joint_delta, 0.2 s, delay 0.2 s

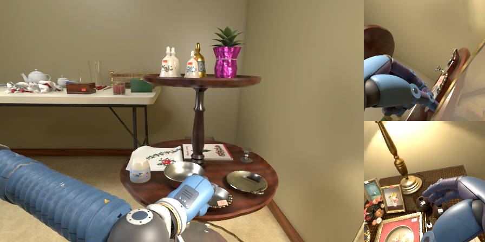R joints 46 23 -31 136 32 -87 95, 609 23 257, 11 82 -57, 96 -23 -15, 116, tips 15 -27 139, 23 111 142, 6 111 142, -11 111 137. L joints 20 54 -23 114 -32 -89 72, 671 608 24, 27 69 -68, -56 -46 -69, 0, tips 16 -31 145, 15 -58 143, 6 -34 73, -9 -33 67. Torso joints 169. Camera 596 189 344, 4 97 -25, 100 -3 1

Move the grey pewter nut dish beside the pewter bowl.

R501500501501501499500500 L463547551545555521533512t498515498i500499500m500501505r500501503
